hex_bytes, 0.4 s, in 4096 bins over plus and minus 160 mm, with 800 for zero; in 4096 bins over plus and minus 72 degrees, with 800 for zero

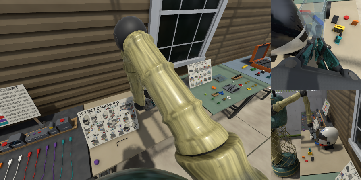R 165 707 631, 57 63 53, 40 36 -84, 6. Base. Head -15 40. Camera 1684, 0 64 77, 100 0 0

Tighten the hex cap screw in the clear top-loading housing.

7F57F28018BE8048C7FFF800800800800800
